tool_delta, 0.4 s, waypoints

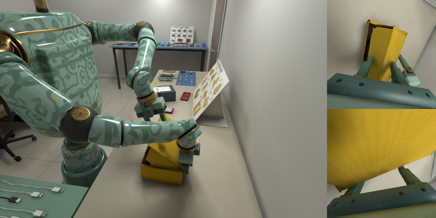R 88 515 481, 10 93 34, 17 -36 92, 90. L -22 417 557, 31 95 -6, 93 -32 -18, 51. Base. Camera 1416, 0 51 86, 100 1 0

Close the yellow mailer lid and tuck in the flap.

R500500501500500500500 L501487522501500500499 B500500500
